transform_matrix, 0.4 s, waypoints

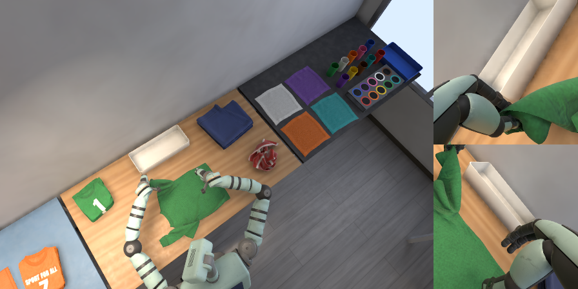R 619 -209 950, 0 0 -100, 98 17 0, 50, tips 13 8 105, 18 71 105, 4 71 105. L 762 76 886, 0 0 -100, -98 20 0, 0, tips 13 -31 105, 18 -41 105, 3 -39 106. Base. Camera 167 56 2662, 31 -24 -92, -50 -86 5
right matrix: -0.173 0.985 -0.002 0.619 0.985 0.173 -0.003 -0.209 -0.003 -0.002 -1.000 0.950; gripper: 0.050; thumb: 0.013 0.008 0.105; index: 0.018 0.071 0.105; middle: 0.004 0.071 0.105
left matrix: -0.197 -0.980 0.001 0.762 -0.980 0.197 -0.001 0.076 0.001 -0.002 -1.000 0.886; gripper: 0.000; thumb: 0.013 -0.031 0.105; index: 0.018 -0.041 0.105; middle: 0.003 -0.039 0.106
base: 0.000 0.000 0.000

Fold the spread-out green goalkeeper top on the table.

right gripper: 0.051; thumb: 0.013 0.008 0.104; index: 0.017 0.072 0.105; middle: 0.003 0.071 0.105
left matrix: -0.194 -0.981 0.007 0.764 -0.981 0.194 -0.001 0.075 -0.001 -0.007 -1.000 0.889; thumb: 0.018 -0.068 0.082; index: 0.015 -0.017 0.090; middle: 0.005 -0.026 0.097
